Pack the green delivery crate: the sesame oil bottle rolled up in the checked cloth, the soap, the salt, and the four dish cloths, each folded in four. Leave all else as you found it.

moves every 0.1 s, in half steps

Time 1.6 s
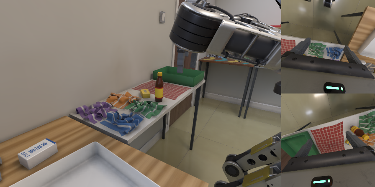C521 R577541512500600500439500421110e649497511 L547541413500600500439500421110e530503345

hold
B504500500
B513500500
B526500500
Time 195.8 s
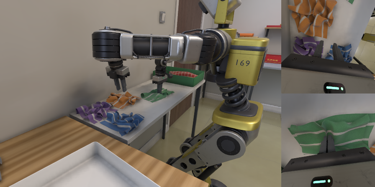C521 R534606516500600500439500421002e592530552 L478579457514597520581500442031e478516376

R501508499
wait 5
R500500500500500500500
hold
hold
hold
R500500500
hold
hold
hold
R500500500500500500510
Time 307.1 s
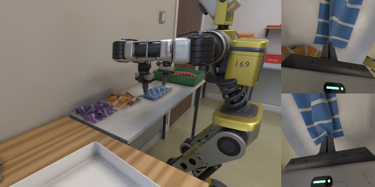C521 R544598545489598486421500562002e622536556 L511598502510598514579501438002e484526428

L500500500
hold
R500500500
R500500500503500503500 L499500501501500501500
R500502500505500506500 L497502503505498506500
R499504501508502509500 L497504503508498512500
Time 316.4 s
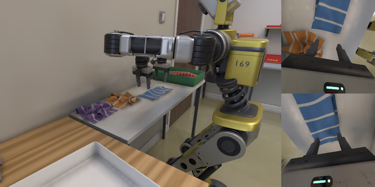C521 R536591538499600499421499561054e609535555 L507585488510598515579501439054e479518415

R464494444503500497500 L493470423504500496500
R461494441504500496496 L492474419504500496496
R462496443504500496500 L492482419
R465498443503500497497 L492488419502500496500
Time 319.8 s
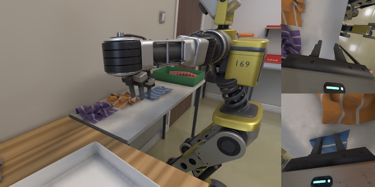C521 R511606500506599508421500561038e569544533 L499579432515597519579500439040e491519349

R501510501500500500493
hold
hold
L500500500
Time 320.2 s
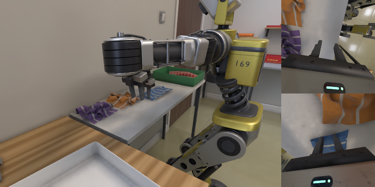C521 R511606500506600508421500561031e569544533 L499579432515597519579500439040e491519349

R501508501500500500496
hold
hold
hold
R501510501501500499494
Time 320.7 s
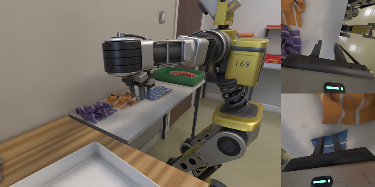C521 R511606500506600508421500561028e569544533 L500579432515597519579500439040e491519349

hold
hold
R501508501
R501508501500500500495
hold
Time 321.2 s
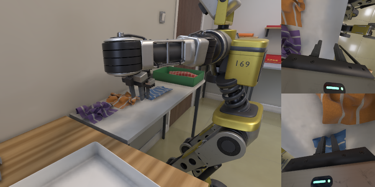C521 R511606500506599508421500561018e568544533 L500579432515597519579500439040e491519349

R501510501
hold
R501510501500500500494
hold
R501508501
hold
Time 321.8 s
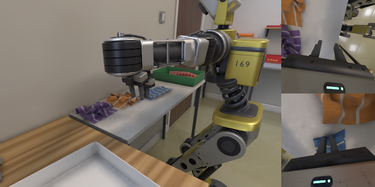C521 R511606500506599508420500561012e569544533 L500579432515597519579500439040e491519349

R501510501500500500496
hold
hold
hold
R501508501499502499497
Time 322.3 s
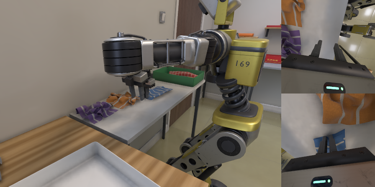C521 R511606500506599508420500561008e569544533 L500579432515597519579500439040e491519349

hold
R500500500500500500506
hold
hold
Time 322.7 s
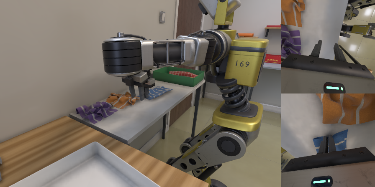C521 R511606500506600508421500561005e569544533 L499579432515597519579500439040e491519349

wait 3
R500504500
R500506500500500500495
hold
hold
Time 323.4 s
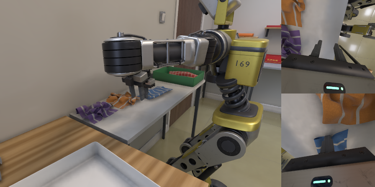C521 R511606500506600508421500561000e569544533 L499579432515597519579500439040e491519349

R500506500
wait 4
R500500500
R499498501500500500510
R499492501500500500507
R499486501500500500505
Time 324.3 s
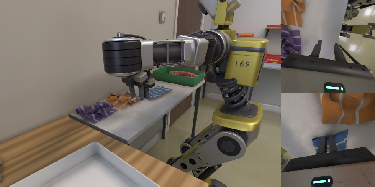C521 R511606500506599508421500561005e568544533 L499579432515597519579500439040e491519349

R497482503
R496482504500500500517
R494482505
R494484505500500500509
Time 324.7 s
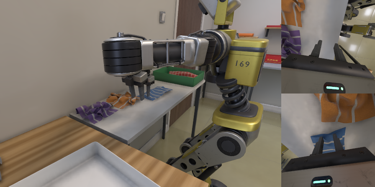C521 R510602501506599508421500561031e568542534 L499579432515597519579500439040e491519349

R494488505
R496492504
R497496503
hold
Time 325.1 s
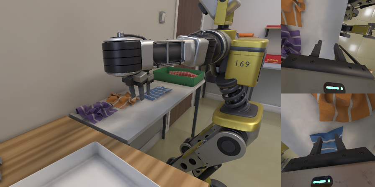C521 R509600502506599508421500561040e568541534 L499579432515597519579500439040e491519349

hold
R501506499500500500503
R501514499500500500505
R503518497
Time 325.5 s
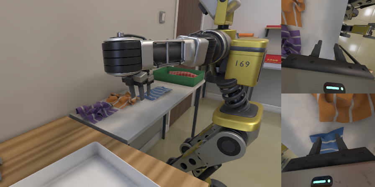C521 R509602501506599508421500561045e568541534 L499579432515597519579500439040e491519349

R503516497
R503516497501500501500
R501516499
R503510500
